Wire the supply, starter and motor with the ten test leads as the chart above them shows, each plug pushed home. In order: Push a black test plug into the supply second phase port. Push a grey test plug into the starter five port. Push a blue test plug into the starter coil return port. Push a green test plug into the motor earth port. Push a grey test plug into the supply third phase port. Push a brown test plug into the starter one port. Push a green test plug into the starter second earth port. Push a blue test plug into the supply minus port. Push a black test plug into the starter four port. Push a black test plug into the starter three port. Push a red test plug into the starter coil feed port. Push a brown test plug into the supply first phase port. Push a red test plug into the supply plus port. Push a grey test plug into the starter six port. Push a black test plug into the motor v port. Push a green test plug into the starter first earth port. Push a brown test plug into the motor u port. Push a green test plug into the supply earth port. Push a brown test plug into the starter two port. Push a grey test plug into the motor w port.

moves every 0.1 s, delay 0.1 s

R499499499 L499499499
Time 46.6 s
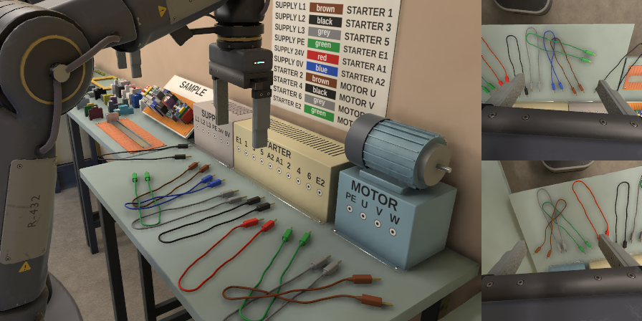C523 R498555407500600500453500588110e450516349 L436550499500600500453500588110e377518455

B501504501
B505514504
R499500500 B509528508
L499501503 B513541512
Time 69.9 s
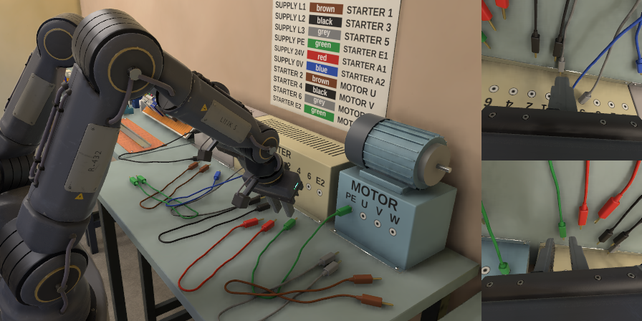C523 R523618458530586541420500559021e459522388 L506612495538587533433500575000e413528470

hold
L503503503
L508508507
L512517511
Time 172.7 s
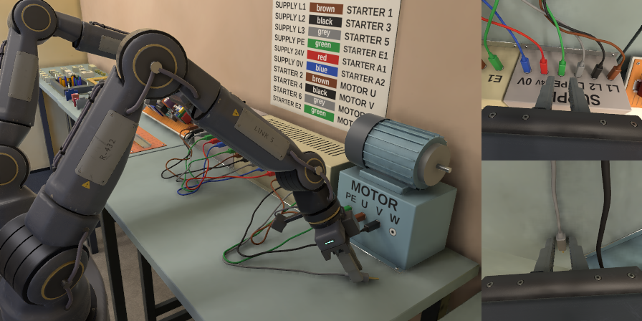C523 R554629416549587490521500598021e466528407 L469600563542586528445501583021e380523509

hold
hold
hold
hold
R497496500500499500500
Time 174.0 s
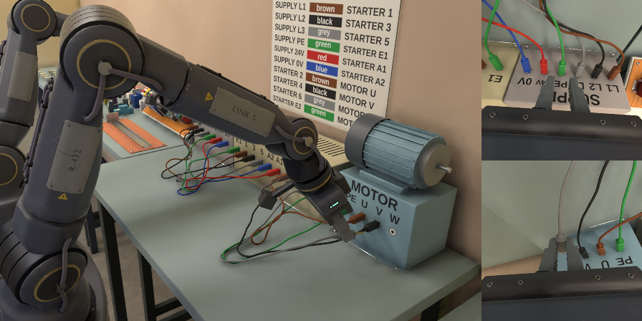C523 R549608420548586515470500595012e456520384 L469600563542586528445501583021e381523509

R537508509500478500500
R527508506501484499500
R515510504
R507510502500498499500
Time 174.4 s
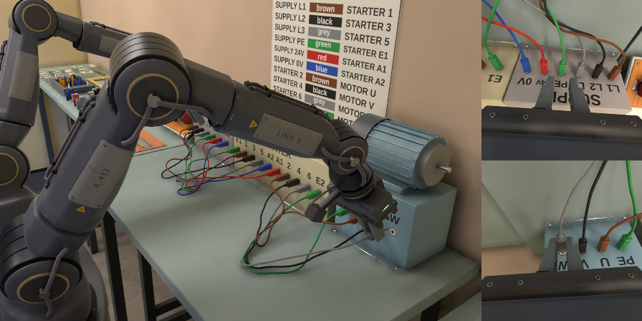C523 R563612424542586528445500583012e470528382 L469600563542586528445500583021e381523509

R502505502
R500501500
hold
hold
R500500500500500501500
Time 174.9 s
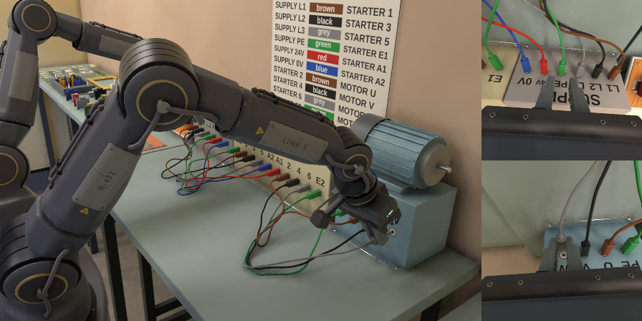C523 R564614424542586528444500583012e473530383 L469600563542586528445500583021e380523509

R502500502499499501500
R504500503
R505499504
R506499504
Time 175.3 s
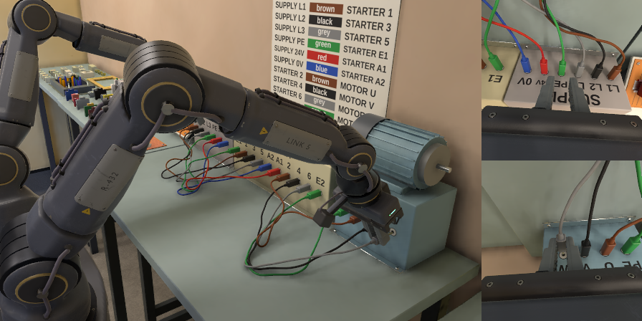C523 R565614425541587528444500583012e474531384 L469600563542586528444500583021e381523509

R509499507501501499500
R511500507
R514500509501500498500
R514500509
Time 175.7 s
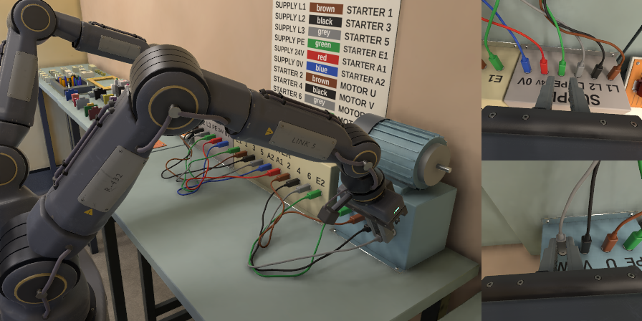C523 R568614427541587528444500583012e476533386 L469600563542586528445501583021e381523509

R516501510
R514501509
R512501507
R508501504
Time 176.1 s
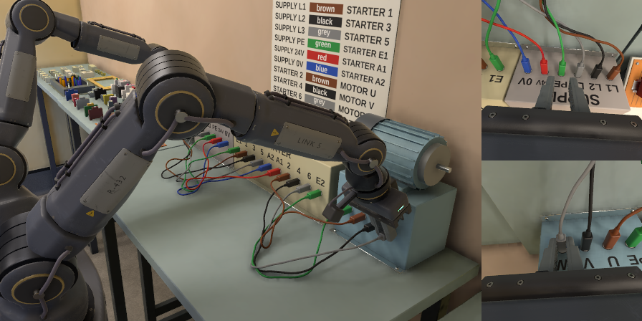C523 R569614428540587528444499583012e478534387 L468600562542586528445501583021e381523509

R503500501501500498500
R501500500
R500500500500500499500
R500500500
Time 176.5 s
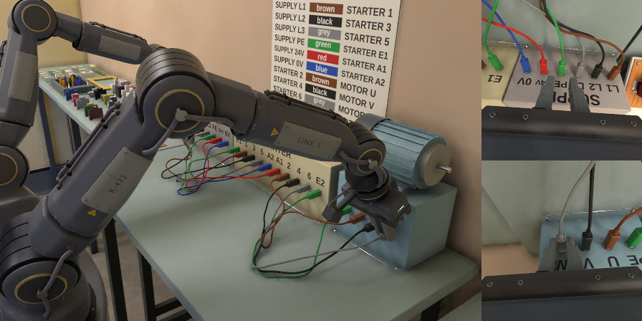C523 R569614428540587528444500583012e477534386 L469600563542586528444501583021e381523509

hold
hold
R499499499
hold
hold
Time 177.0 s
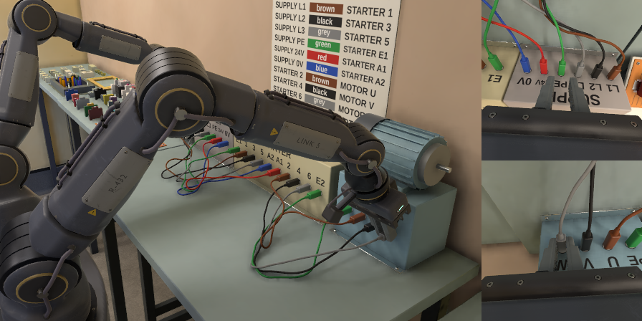C523 R569614428541587528444500583012e477533386 L469600563542586528444501583021e381523509

hold
R499499499500500500510
R499499499500500500509
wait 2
R497496499 L498498497500500500510
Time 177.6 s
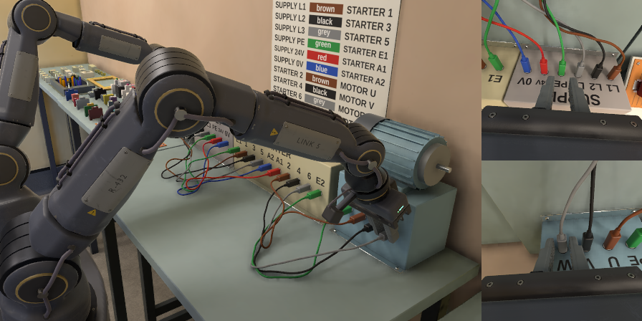C523 R569614427541587528444500583022e477533386 L469600563542586528445500583021e380523509

R494490497500501500500 L495492489
R489482496 L492485479500500500530
R480474498 L489478470
R472471503500500500514 L487477469500500500529
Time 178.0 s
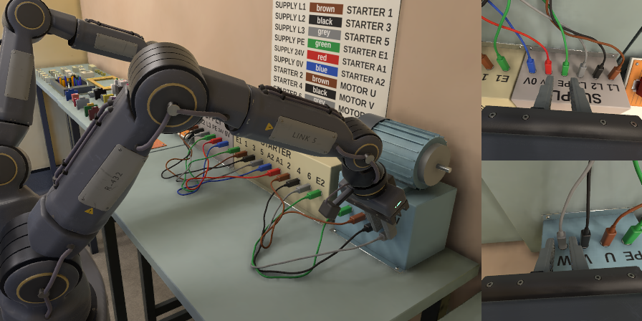C523 R567610427541587528444500583021e474531385 L467597558542586528445500583031e377521506

R465473512 L489481474
R461477518500500500525 L493488483
R460479519 L497495493
R460479519500500500523
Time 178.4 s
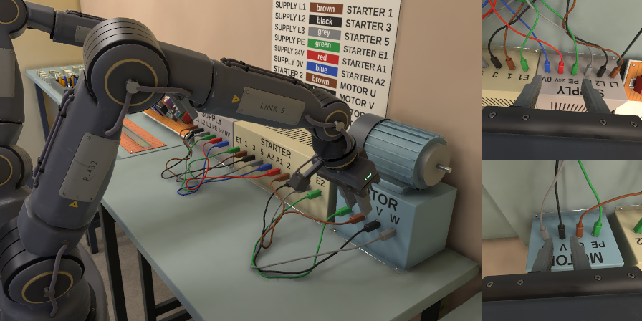C523 R553599431541587528444500583033e462523382 L463589548542586528444500583060e369518501

R463481517
R468483515500500501504
R477488511
R485492507
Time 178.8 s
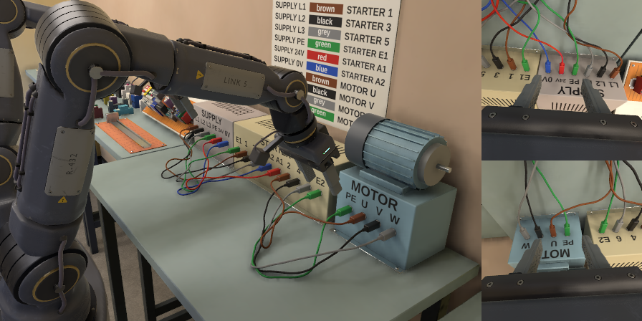C523 R538591438541587527445500583060e452519378 L463589547542586528444500583060e369518501

R493496503500499500500
hold
hold
hold
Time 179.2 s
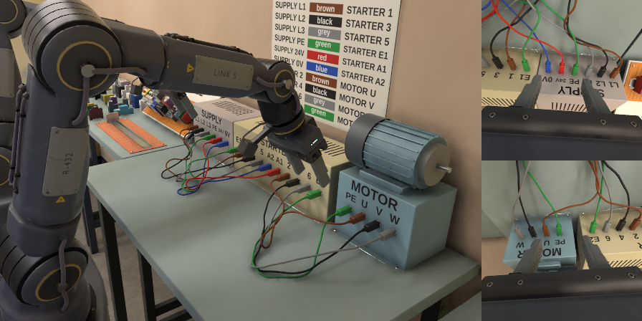C523 R534589440541587528444500583060e450518377 L463589547542586528444500583060e369518501

hold
hold
hold
hold
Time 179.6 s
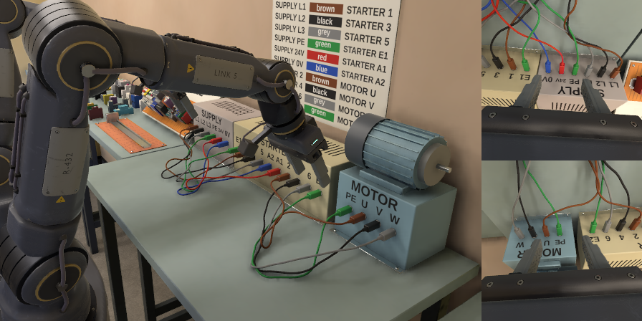C523 R534589440541587528444500583060e450518377 L463589547542586528445500583060e369518501

hold
hold
hold
hold
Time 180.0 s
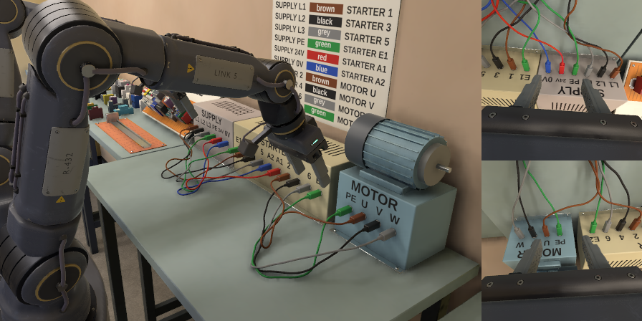C523 R534589440541587528444500583060e450518378 L463589547542586528445500583060e369518501

done
